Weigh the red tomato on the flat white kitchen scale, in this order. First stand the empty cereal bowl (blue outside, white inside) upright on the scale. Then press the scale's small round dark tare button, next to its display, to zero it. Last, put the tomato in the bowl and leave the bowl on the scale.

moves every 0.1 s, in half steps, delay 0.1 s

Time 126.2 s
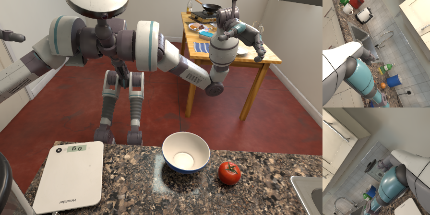C539 R407543358595507469470488405119t521486652i530630654m506630655e304640418 L576560418449513415414481548119t521513652i530370654m506370654e592659509

hold
Le498496514
Le494490539
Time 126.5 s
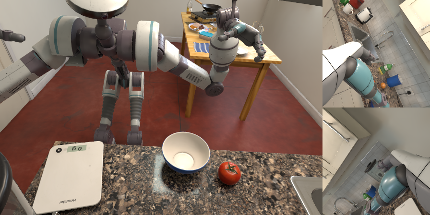C539 R407543358595507469470488405119t521486652i530630654m506630655e304640418 L576560418449513415414481548119t521513652i530370654m506370654e592659509

Le493484558
Le491480561
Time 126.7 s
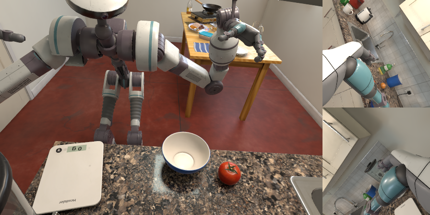C539 R407543358595507469470488405119t521486652i530630654m506630655e304640418 L576560418449513415414481548119t521513652i530370654m506370654e592658512

Le490480563
Le489478563
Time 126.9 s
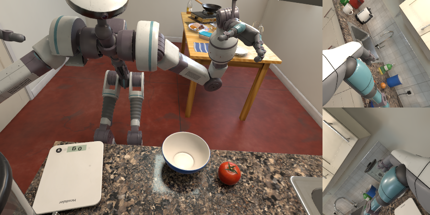C539 R407543358595507469470488405119t521486652i530630654m506630655e304640418 L576560418449513415414481548119t521513652i530370654m506370654e591656518

Le487476562
Le486474559
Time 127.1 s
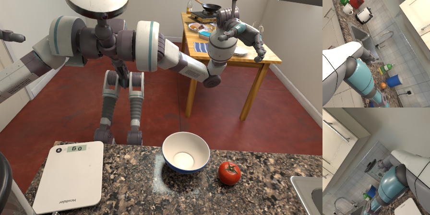C539 R407543358595507469470488405119t521486652i530630654m506630655e304640418 L576560418449513415414481548119t521513652i530370654m506370654e590653524

Le485472561
Le485470561
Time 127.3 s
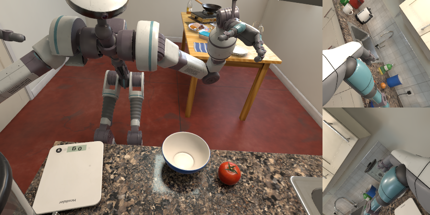C539 R407542358595507469470488405119t521486652i530630654m506630655e304640418 L576560418449513415414481548119t521513652i530370654m506370654e589650530

Le484466558
Le482466558
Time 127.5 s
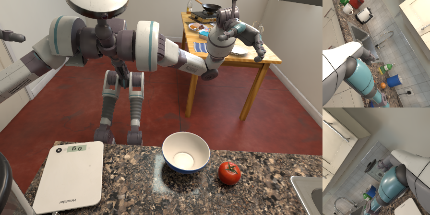C539 R407543358595507469470488405119t521486652i530630654m506630655e304640418 L576560418449513415414481548119t521513652i530370654m506370654e587647536

Le481464559
Le480462557
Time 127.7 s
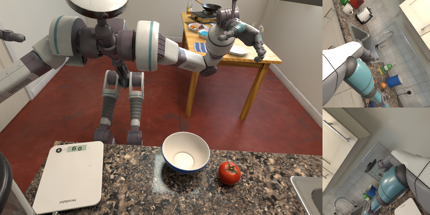C539 R407542358595507469470488405119t521486652i530630654m506630655e304640418 L576560418449513415414481548119t521513652i530370654m506370654e586644542

Le480458552
Le478458556
